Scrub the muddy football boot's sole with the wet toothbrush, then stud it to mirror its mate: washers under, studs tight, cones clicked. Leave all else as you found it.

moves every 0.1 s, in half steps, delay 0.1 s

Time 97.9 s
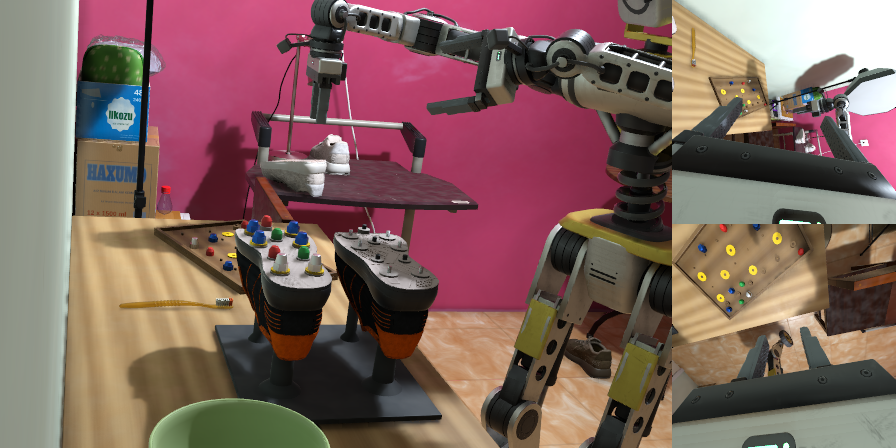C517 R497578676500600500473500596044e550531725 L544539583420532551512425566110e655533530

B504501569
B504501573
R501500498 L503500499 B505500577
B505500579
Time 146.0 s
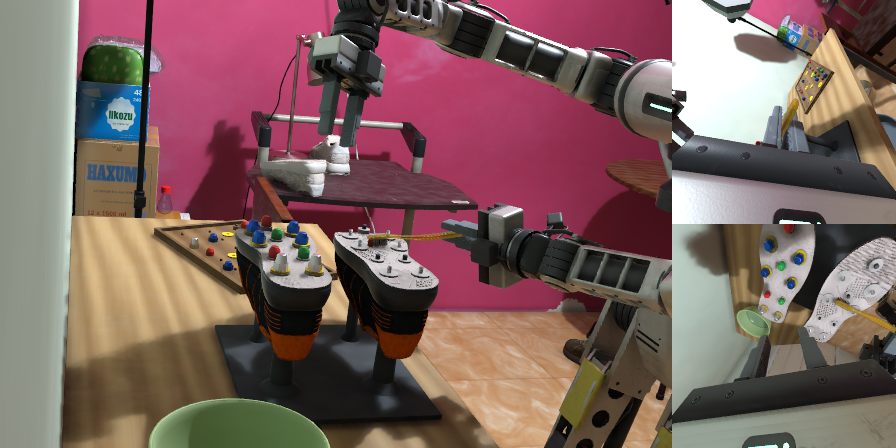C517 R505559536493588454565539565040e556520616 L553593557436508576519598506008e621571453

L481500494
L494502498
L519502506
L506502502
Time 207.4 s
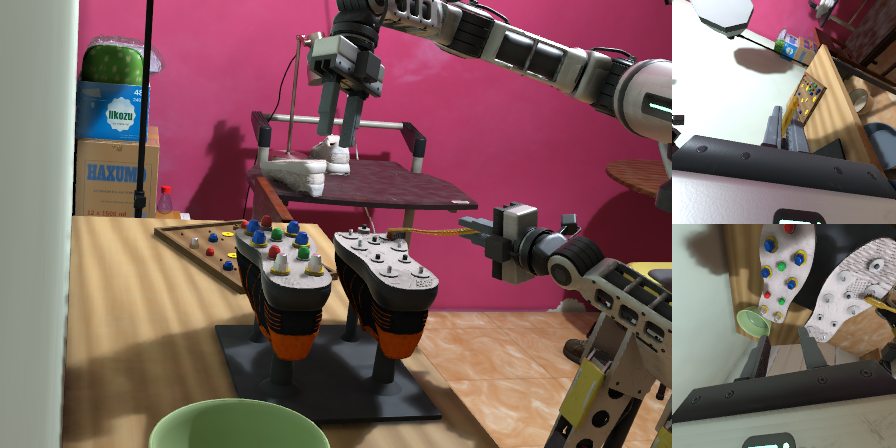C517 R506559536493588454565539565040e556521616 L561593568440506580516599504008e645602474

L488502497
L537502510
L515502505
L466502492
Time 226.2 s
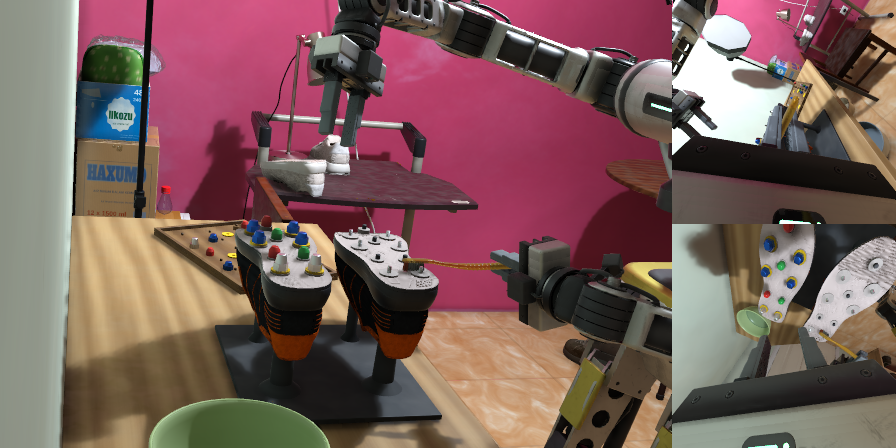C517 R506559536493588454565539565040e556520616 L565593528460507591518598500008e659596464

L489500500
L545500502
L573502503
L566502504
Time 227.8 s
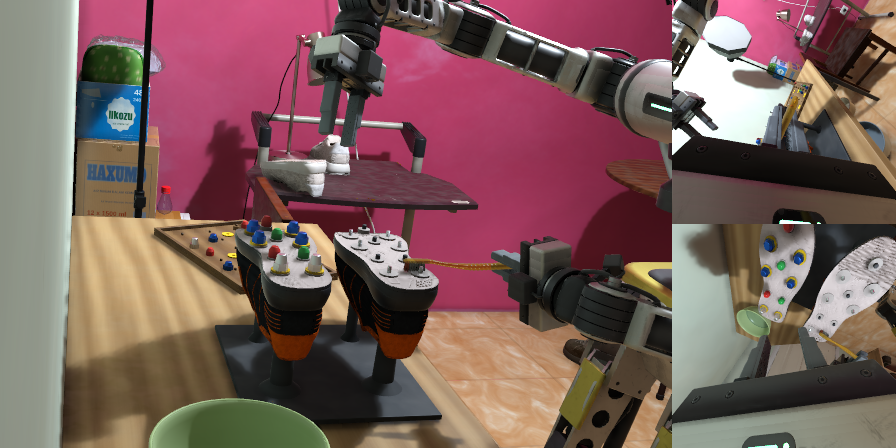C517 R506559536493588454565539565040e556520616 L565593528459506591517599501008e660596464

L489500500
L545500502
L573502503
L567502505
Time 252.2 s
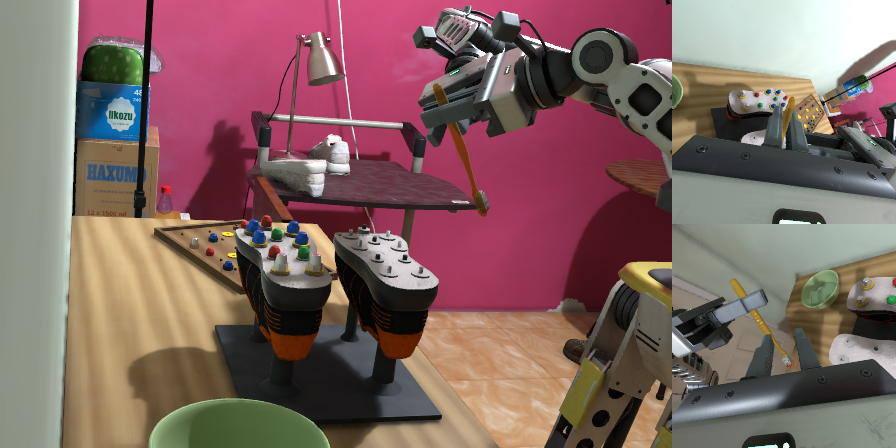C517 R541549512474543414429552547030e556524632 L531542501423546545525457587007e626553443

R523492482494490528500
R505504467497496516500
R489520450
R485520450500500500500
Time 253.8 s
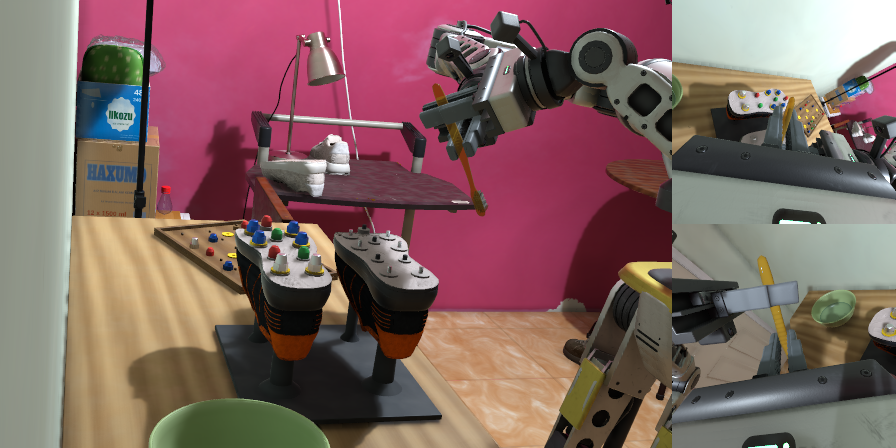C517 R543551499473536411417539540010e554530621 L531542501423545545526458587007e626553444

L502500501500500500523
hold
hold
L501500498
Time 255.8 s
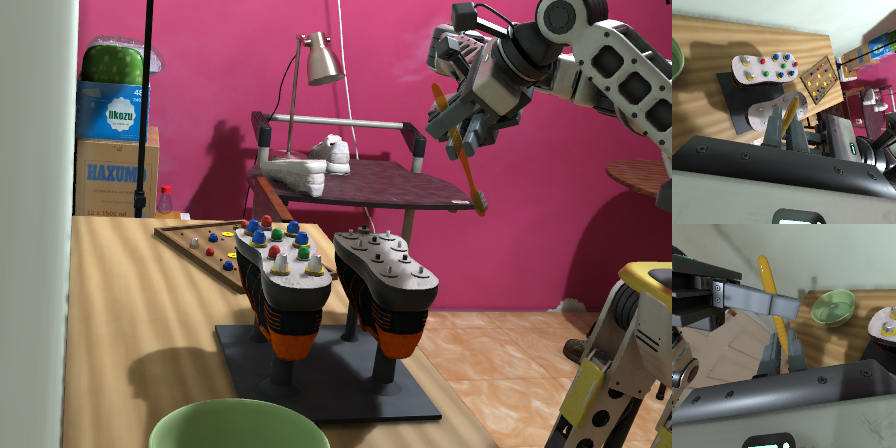C517 R543551500473536411417539541010e554530621 L534546502448571548524458588008e616546448

hold
R501500498500500500529
hold
L500500500500498500500
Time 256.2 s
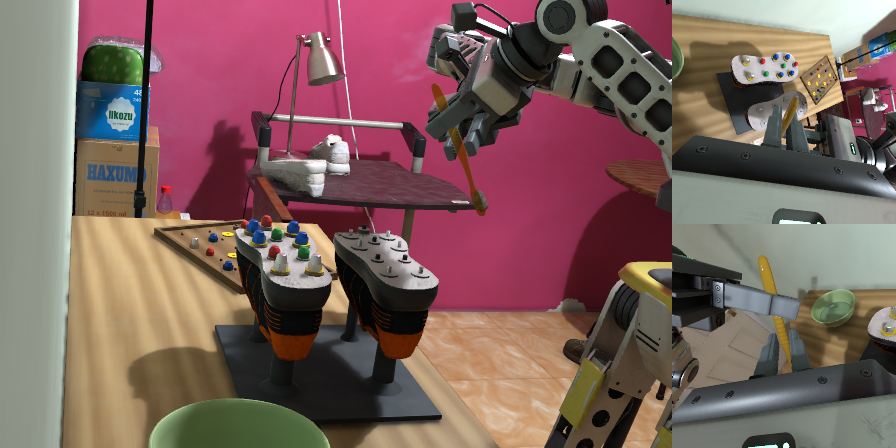C517 R543551500473536411417539540031e554530621 L534546502449571548524458587008e616546448

hold
R502496510
R507488534
R505482554501504487500 L493506495498500506500
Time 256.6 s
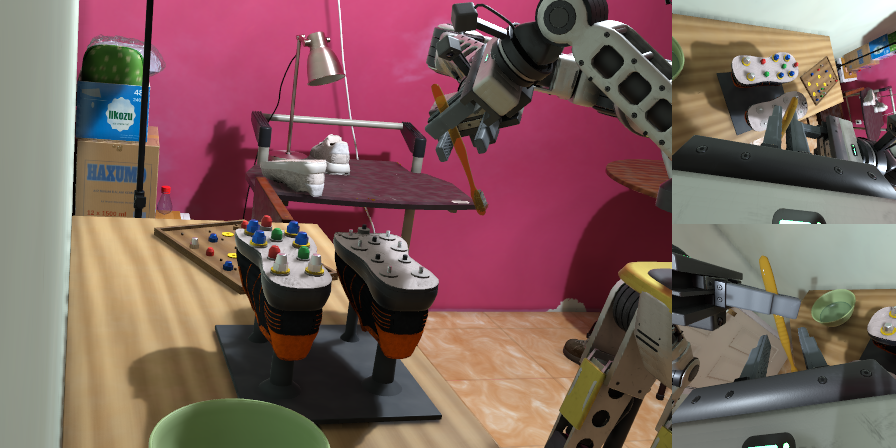C517 R543551501473536411417539541039e554530621 L534546502448571548523458588007e616546448

R492488564506514461500 L479520482493498517500
R471500562511524439500 L463540464487496529500
R453512549512530433500 L447558446480494541500
R441518540513532434500 L436566435475490548500
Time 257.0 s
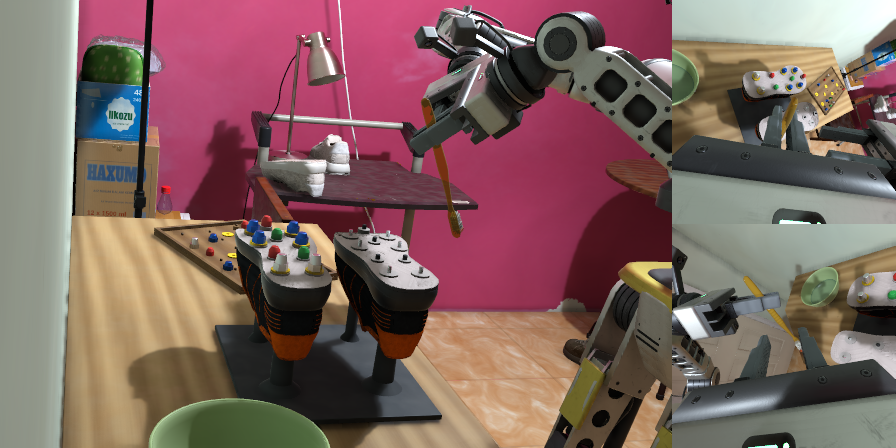C517 R539549515475549416440560553039e556524632 L528552496436565542527468591007e619550447

R438520538514536437500 L434568432471488551500
R438518538514538438500e499492487 L436568431470486550500
R438520538515542439500 L438568432466486548500
R438518538518546443500 L436568431464484548500
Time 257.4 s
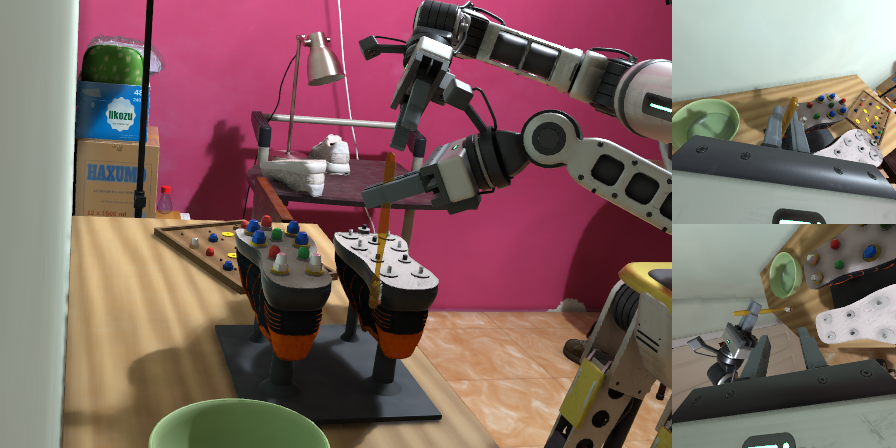C517 R525553523482568429491571570039e556522632 L513567481413544523525500597007e626560445

R438518538519548447500 L438566432465480546500
R440518537519548451500 L441562435466480542500e489598565
R446516535518546458500 L447556442466480538500e479612593
R452512529517542466500 L457554449472478529500e475602609
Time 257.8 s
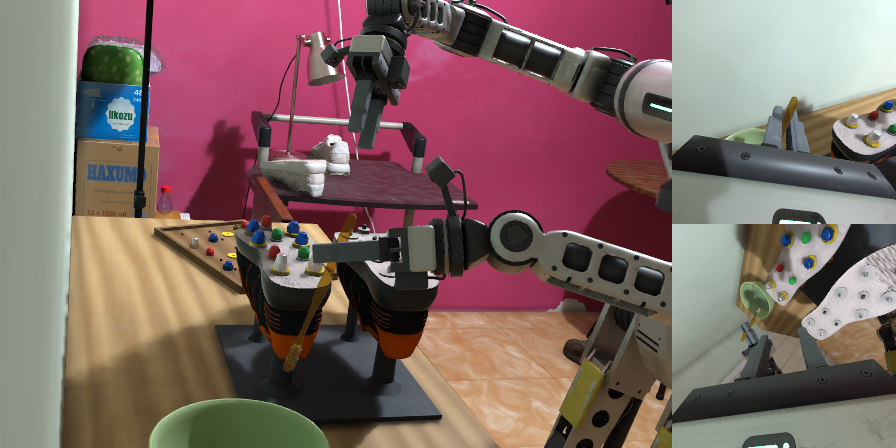C517 R512557531489583445543554573039e556521624 L500580467401516502508531595007e626576453

R464510522512532477500 L470544459480482520500e475570594
R478506515508520486500 L483530473488488512500
L492514488495494507500
hold
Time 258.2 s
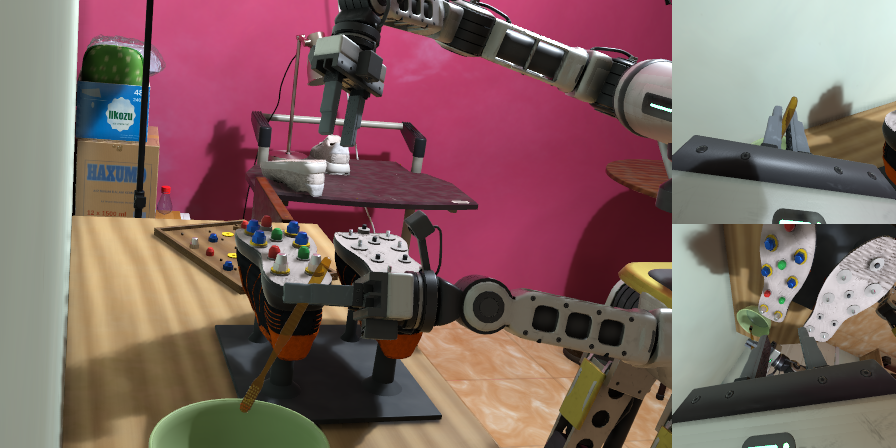C517 R506559535493588453564540565039e556520616 L495588460400503491493544590007e621591471

R500500500 L500500500500498500500
R499500502500500500500
L500500500
hold
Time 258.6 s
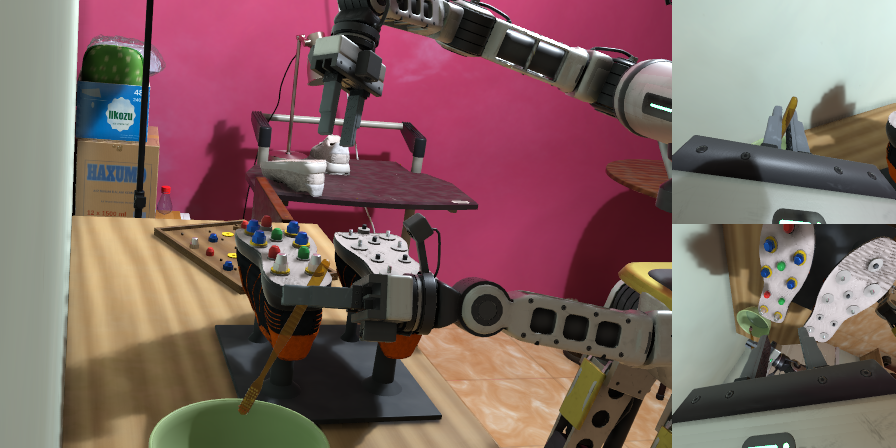C517 R505559536493589454565539565039e556520616 L495588460401502490491544589007e621592473

hold
hold
L496548498500502500500
L494596499498502499500
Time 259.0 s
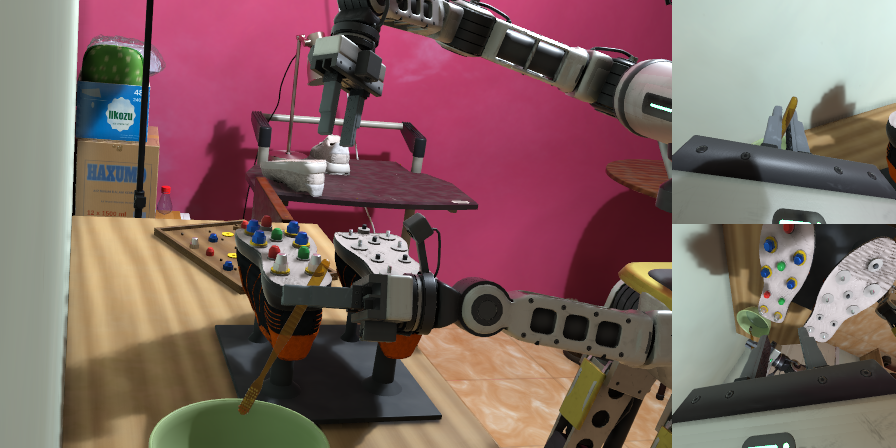C517 R506559536493588454565539565039e556520616 L494589460401501490491544589007e621592473

L496618500e482496512
L497608501e473482501
L501566494e478484499
L501522494
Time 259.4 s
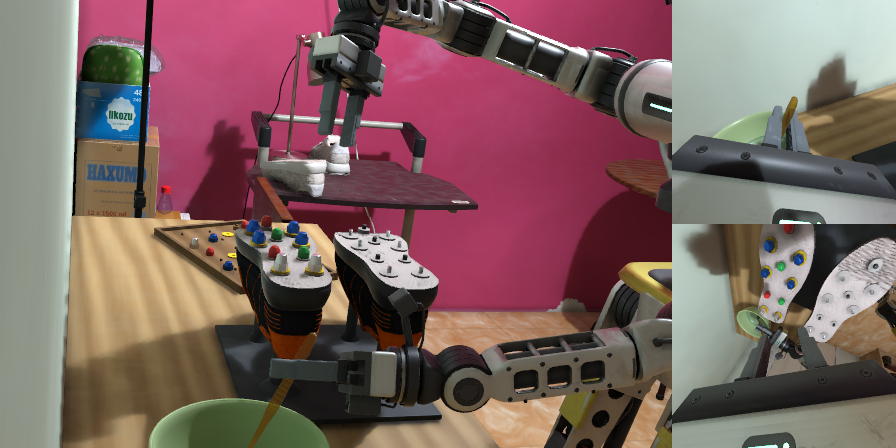C517 R505559536493588454565539565039e556520616 L494613460400502490492545589007e617590474

hold
hold
hold
hold
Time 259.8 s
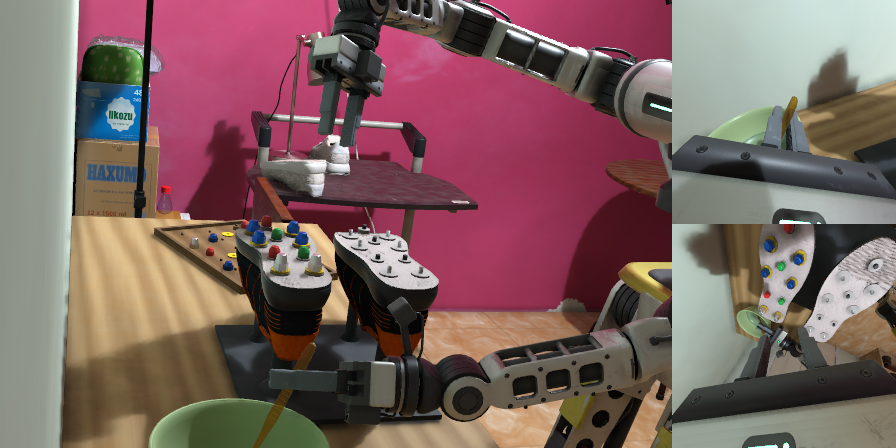C517 R505559536493588454565539565039e556520616 L493613459400502490492545589007e616589474

L500472500
L501440503
L504412506496506498500
L510398513490512498500
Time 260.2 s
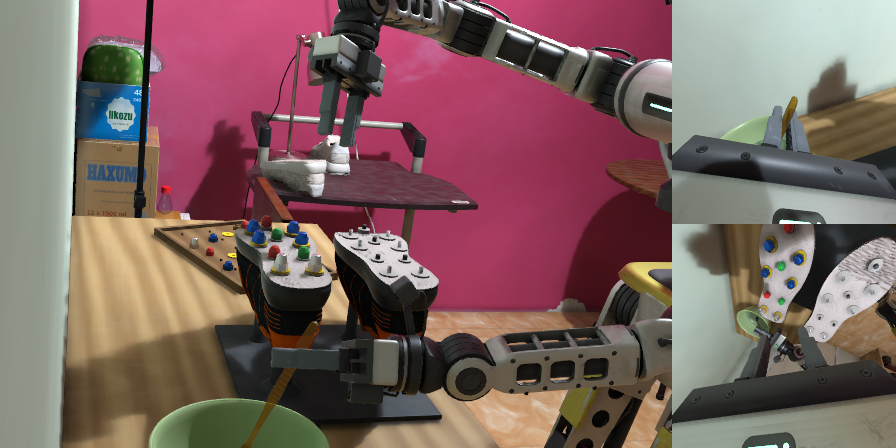C517 R505559536493588454565539565039e556520616 L494605460400502491493545589007e618590474

L526404540481520498500
L545422567477526499500
L558444586474530500500
L564462598473532501500
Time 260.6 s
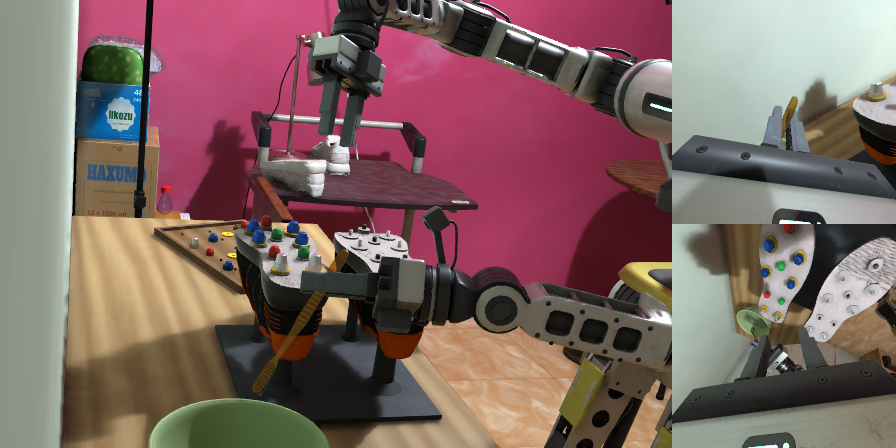C517 R505559536493588454565539565039e556520616 L501585470400504506507558581007e626590466

L567470601475532502500
L567472601477532503500
L569472602476532505500
L568474604475532507500
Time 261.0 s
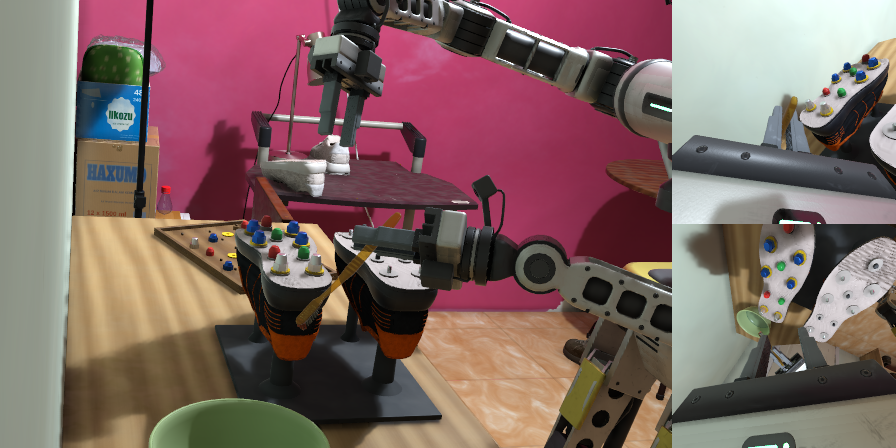C517 R505559536493588454565539565039e556520616 L515578492404505528523572565007e636587458

L565476607477534508500
L560482609477534508500
L554492613478532510500
L548500615477532512500
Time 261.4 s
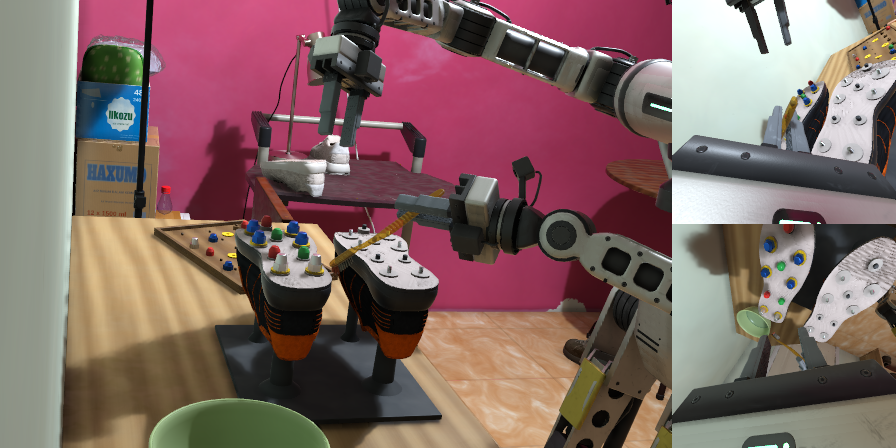C517 R505559536493588454565539565039e556520616 L529574515413507549532584544007e639582453

L541508618479532513500
L532516618481532514500
L526524620482532516500
L522528616482532516500
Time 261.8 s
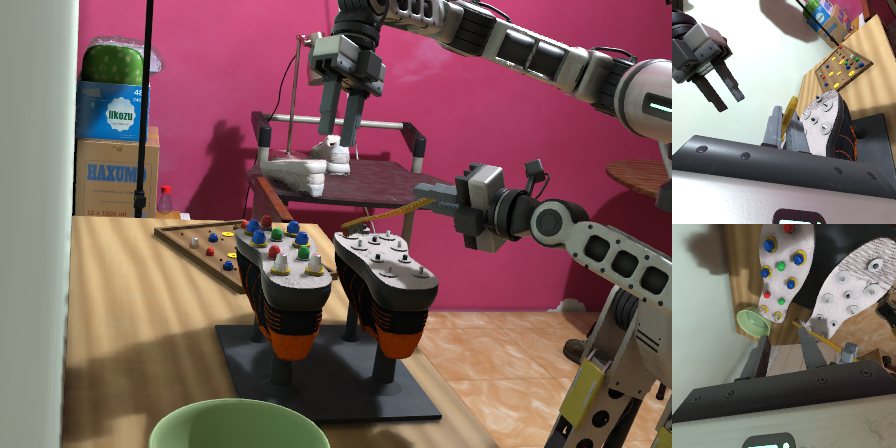C517 R505559536493589454565539565039e556520616 L538576541426508567531593522007e632582455

L519528606485530515500
L517528592486526513500
L513532566489518510500
L507538540495512507500
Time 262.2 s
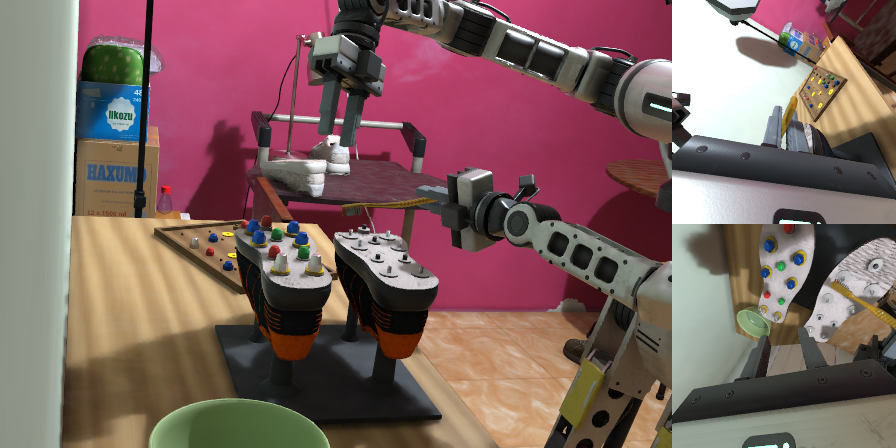C517 R505559536493588454565539565039e556520616 L541582563441509580523597506007e619580461

R501500498 L504542517
L500542504499502502500
L500534500
L498522499
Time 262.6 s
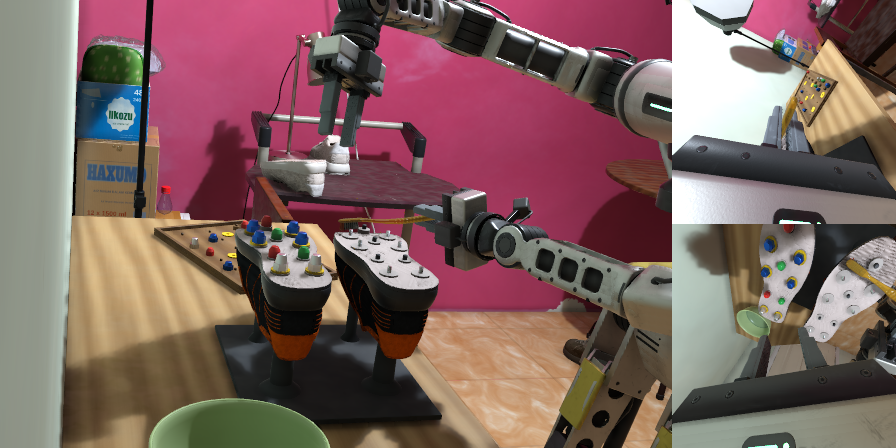C517 R506559536493588454565539565039e556520616 L542591567444509582520598503007e616581464

L487512499
L476510496500500496500
L469506495
L477504497
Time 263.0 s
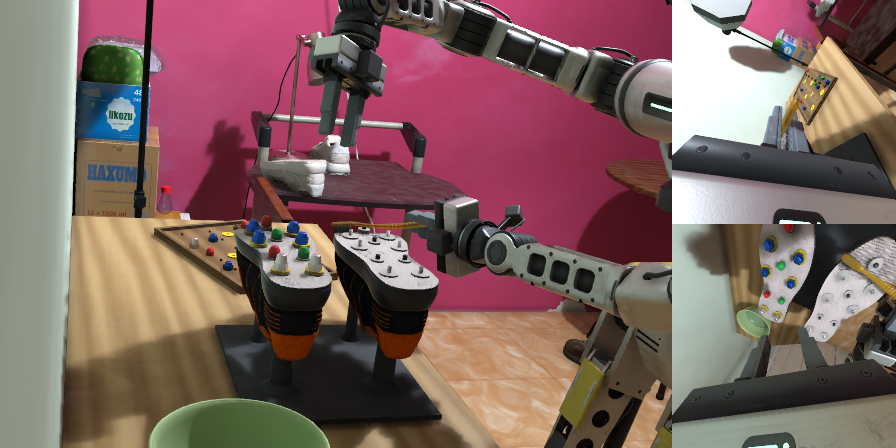C517 R506559536493588454565539565039e556520616 L539593566444509582520598503008e614579465

L514502502
L551500507
L572500509
L566500509
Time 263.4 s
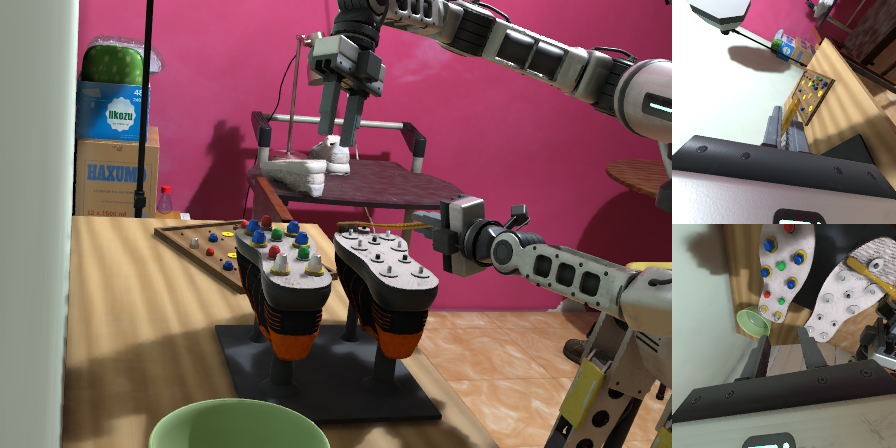C517 R506559536493588454565539565039e556520616 L544593567444509582520598503008e616581464

L514502502
L457504494
L430504489
L437504490
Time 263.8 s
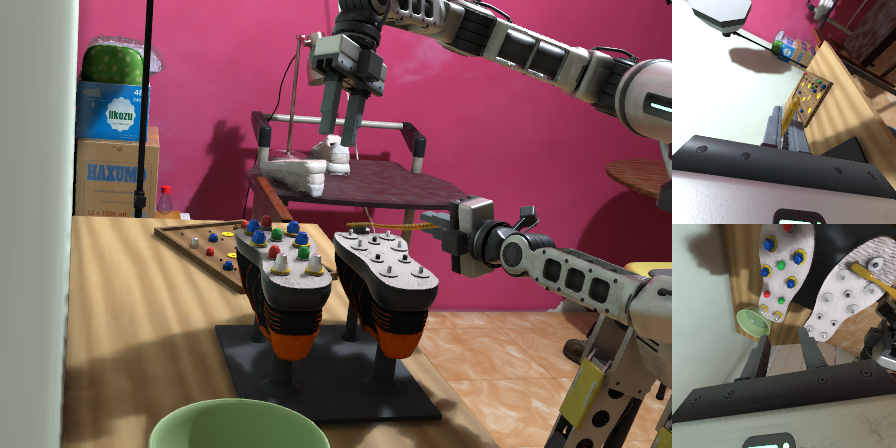C517 R506559536493588454565539565039e556520616 L543593567444509582520598503008e619584465

L488502497
L543500506
L567500507
L562500507
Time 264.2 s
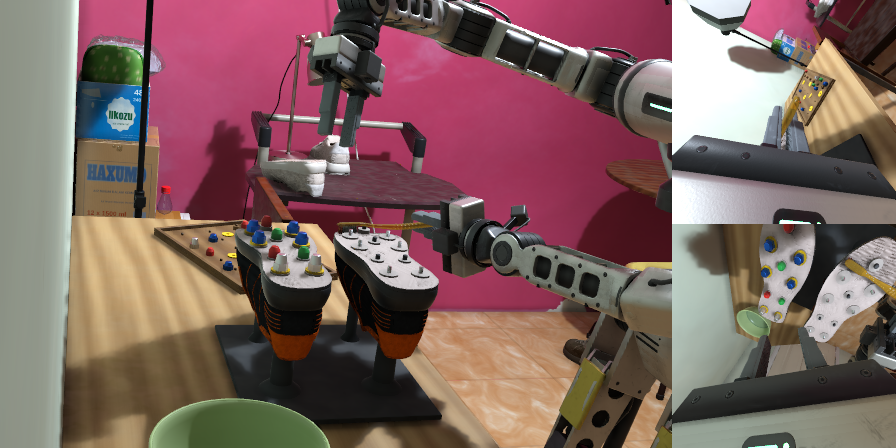C517 R506559536493588454565539565039e556520616 L544593567444509582520598503008e616581464

L539500506
hold
L504502500
hold
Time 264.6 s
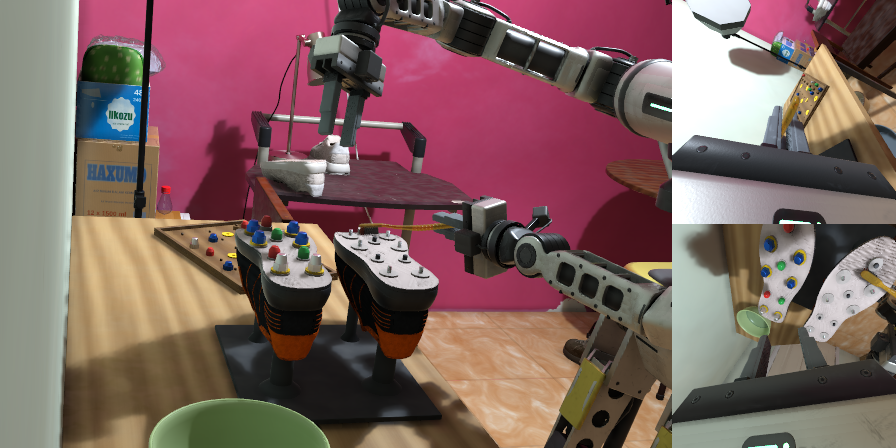C517 R506559536493588454565539565039e556520616 L550593568444509582520598503008e624587465

L498502499
L476502496
L449504491
L433504488
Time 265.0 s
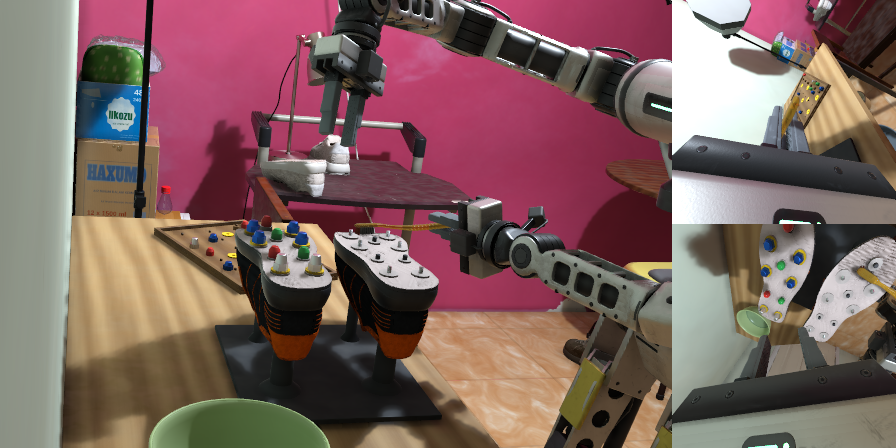C517 R506559536493588454565539565039e556520616 L547593568444509582520598503008e622586465

L437504490
L488502497
L543500506
L572500509501500498500
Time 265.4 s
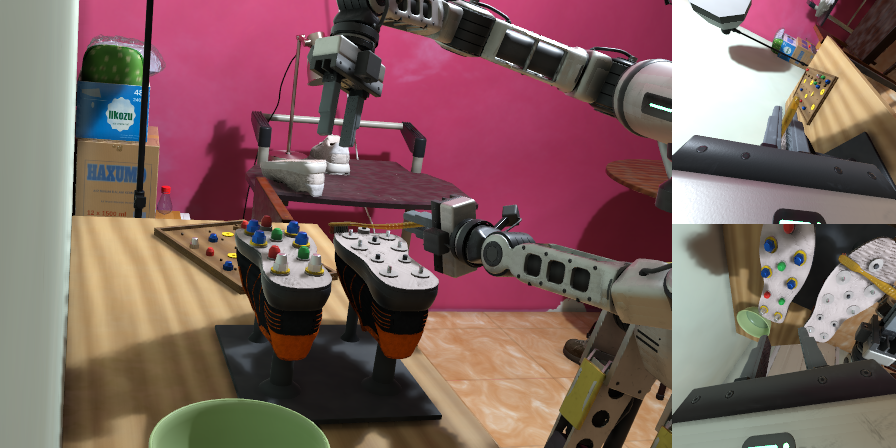C517 R505559536493588454565539565039e556520616 L540593567444509582520598503008e613578464

L566500509
L513502501
L459504495
L432504490
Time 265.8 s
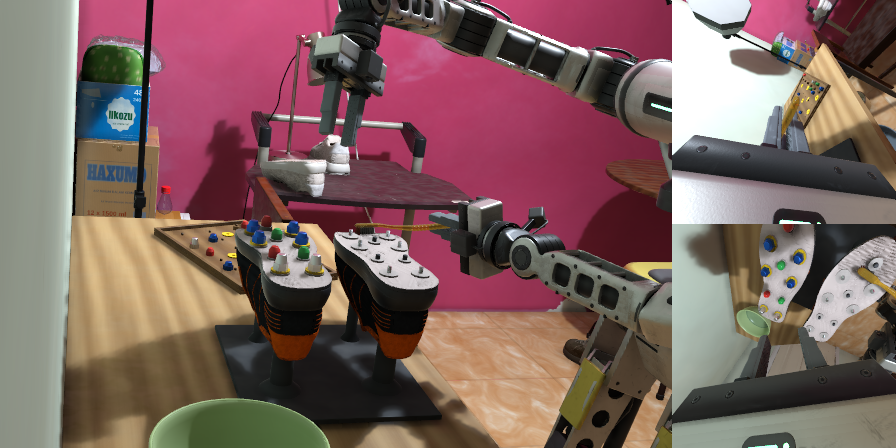C517 R506559536493588454565539565039e556520616 L549593568444508583520598503008e622586465

L438504488
L486502496
L543500506499500497500
L572500509
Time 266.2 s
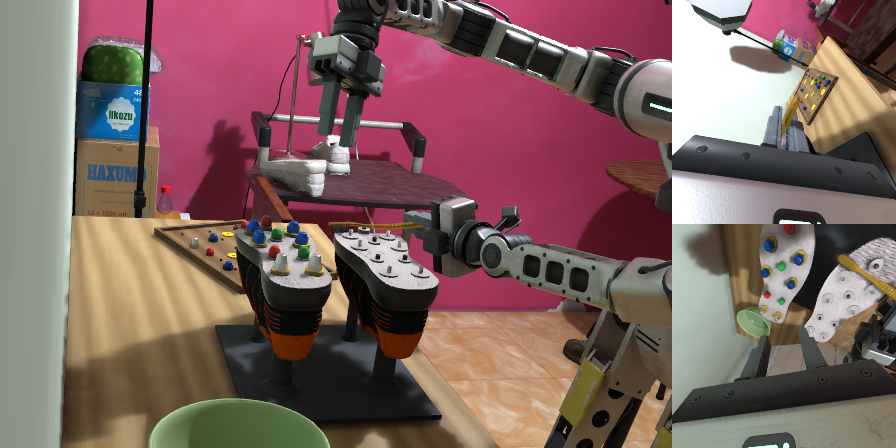C517 R505559536493588454565539565039e556520616 L540593567444508583520598503008e612577464

L566500509
L514502502
L459502495
L430504489
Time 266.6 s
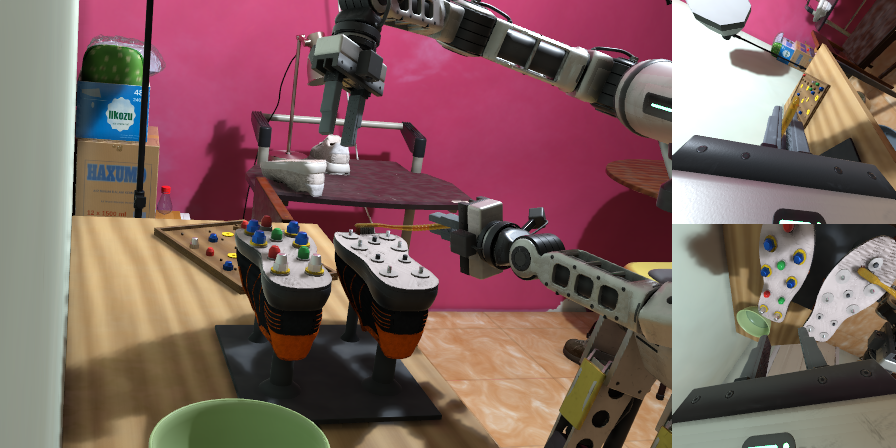C517 R506559536493588454565539565039e556520616 L547593568445508583520598503008e622586464

L437504490
L488502497
L545500506
L574500510
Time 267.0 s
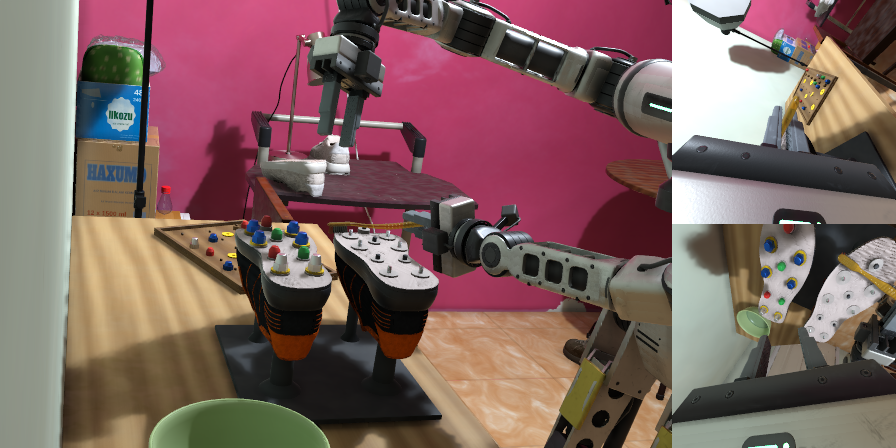C517 R505559536493588454565539565039e556520616 L540593567445509583520598503008e612576464

L566500509
L514502502
L459504493
L432504490
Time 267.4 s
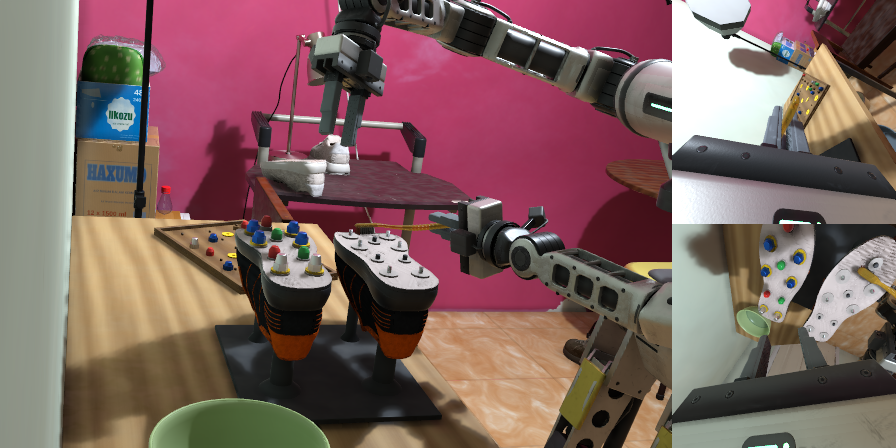C517 R506559536493588454565539565039e556520616 L547593568445509583520598503008e622586465

L437504490
L488502497
L545500506
L574500510
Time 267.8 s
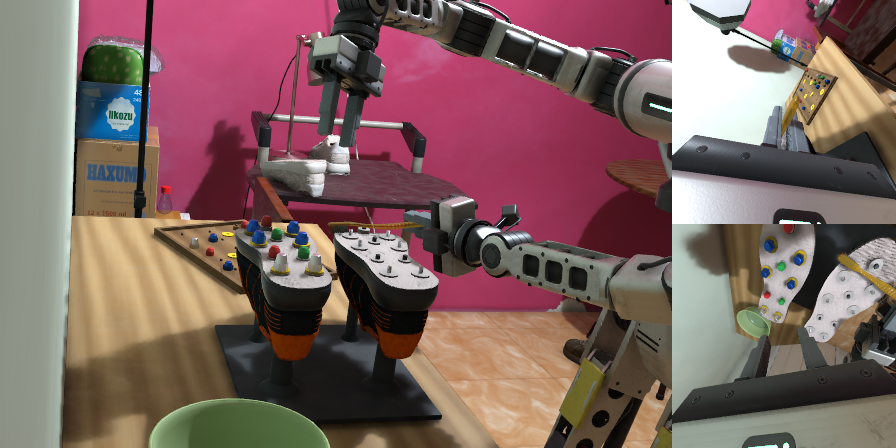C517 R505559536493588454565539565039e556520616 L538593566445509583520598503008e612576464

L566500509
L513502501
L459504493
L432504490
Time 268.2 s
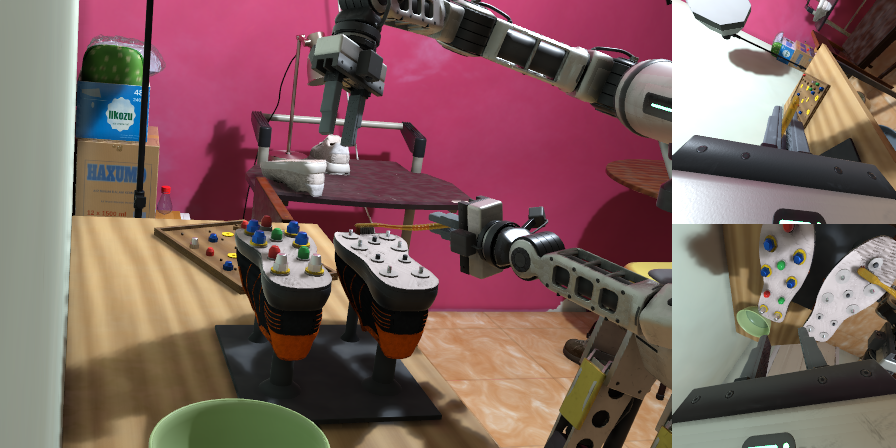C517 R506559536493588454565539565039e556520616 L547593568445508583520598503008e623587465

L437504490
L486502496
L543500506
L572500509e578576506
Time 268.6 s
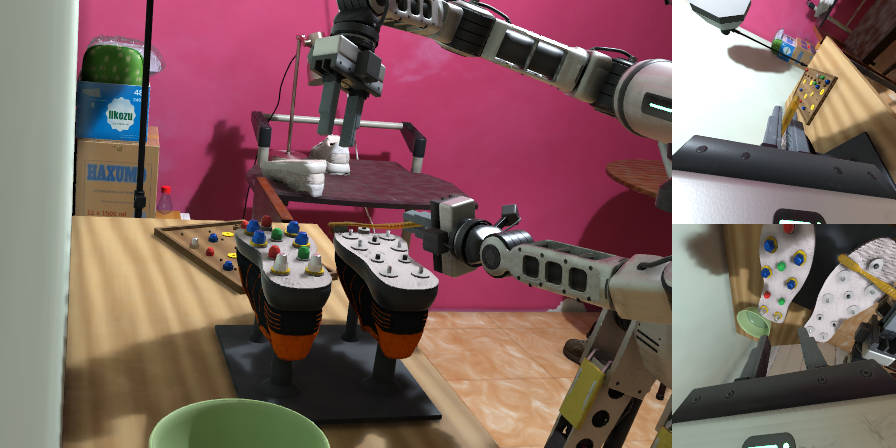C517 R505559536493588454565539565039e556520616 L540593567445509583520598503008e611576464

L567500507e569560506
L514502502
L459504495
L430504489
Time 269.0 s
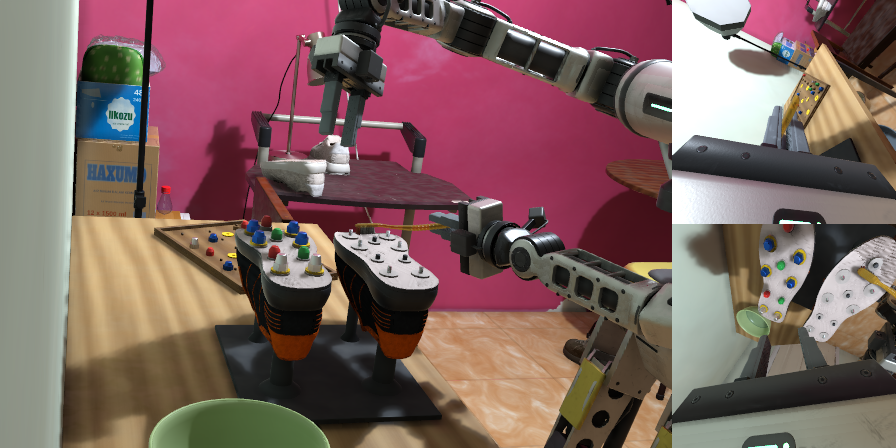C517 R506559536493588454565539565039e556520616 L547593568445509583520598503008e623586465

L438504488
L488502497
L543500508
L570502511
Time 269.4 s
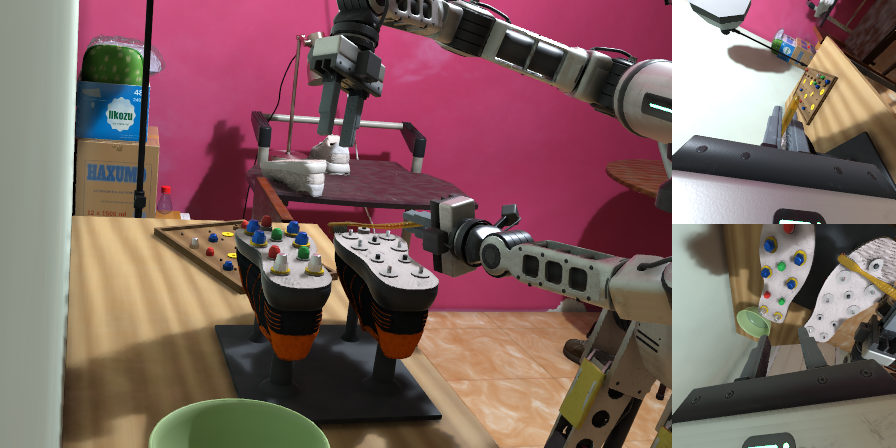C517 R505559536493588454565539565039e556520616 L538593566445509583520598503008e612576464

L565500506
L540502504
hold
hold
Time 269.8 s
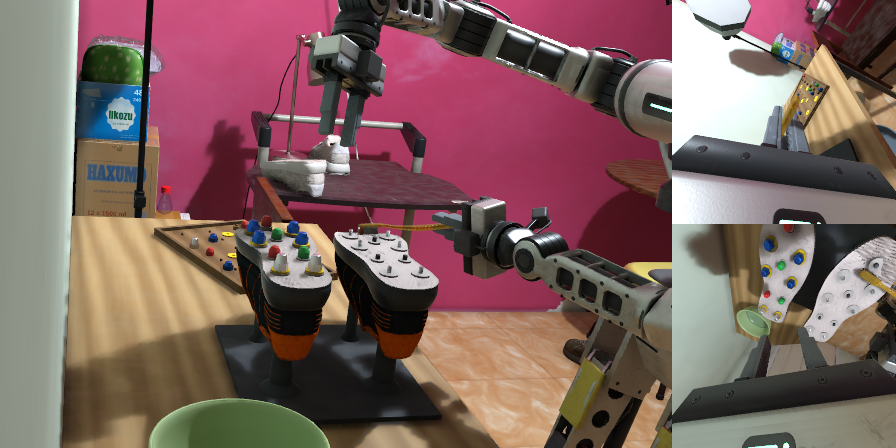C517 R506559536493588454565539565039e556520616 L550593568444508583520598503008e624588465

hold
L477502497
L450504494
L432504490
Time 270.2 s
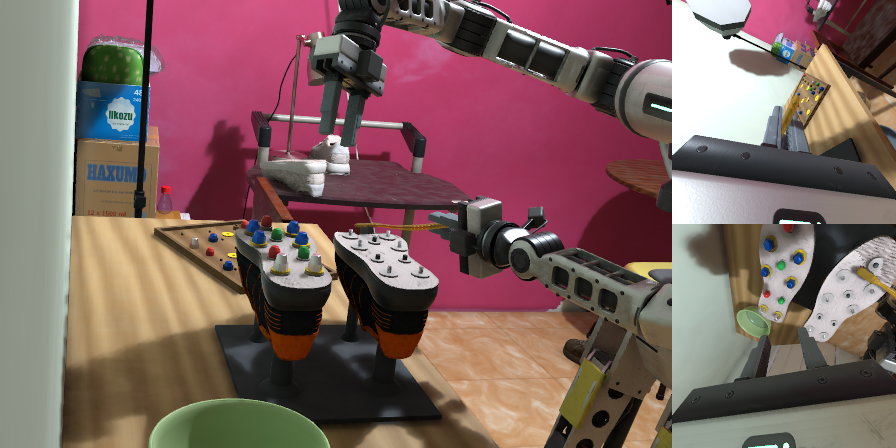C517 R506559536493588454565539565039e556520616 L547593568445508583520598503008e623587465

L439504489
L489502495
L545502506
L572502509
